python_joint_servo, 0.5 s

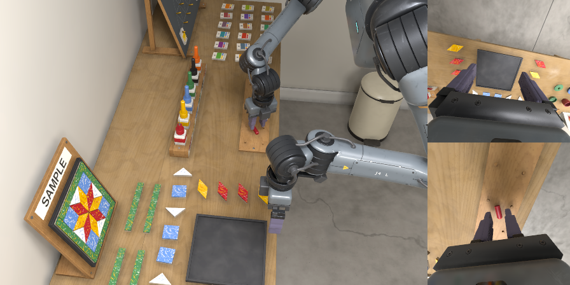R joints 20 33 -68 96 -67 -63 14, 273 -164 52, 6 -13 -99, -90 -43 0, 29. L joints -36 7 -1 136 28 -100 -23, 220 290 209, 0 0 -100, 0 100 0, 94. Torso joints 697. Base. Camera 308 901 1119, 7 -67 -74, -99 -11 0
right.servo_j([0.345, 0.575, -1.184, 1.679, -1.163, -1.107, 0.250])
right.gripper.move(0.029)
left.servo_j([-0.633, 0.119, -0.020, 2.366, 0.493, -1.749, -0.399])
left.gripper.move(0.094)
torso.move(0.697)
base.move(0.000, 0.000, 0.000)

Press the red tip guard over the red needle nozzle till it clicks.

right.servo_j([0.354, 0.553, -1.224, 1.664, -1.156, -1.177, 0.230])
left.servo_j([-0.633, 0.119, -0.019, 2.366, 0.493, -1.750, -0.400])
